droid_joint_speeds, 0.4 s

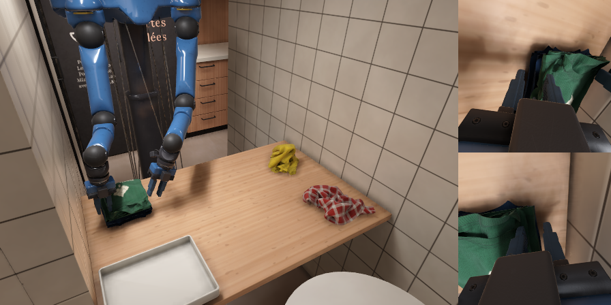R joints 13 18 82 -4 -97 -18, 545 -336 85, 4 -8 -100, 8 -99 9, 28. L joints -30 27 64 22 -76 32, 536 -141 81, 4 -44 -90, 6 -89 45, 32. Torso joints 757. Base. Camera 1479 -317 829, -75 41 -52, 48 88 1

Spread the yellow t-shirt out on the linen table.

[-0.02, -0.03, 0.32, 0.00, -0.23, 0.01, 0.70, 0.08, -0.11, 0.39, 0.00, -0.29, 0.04, 0.66, 0.000, 0.000, 0.000, 0.000]
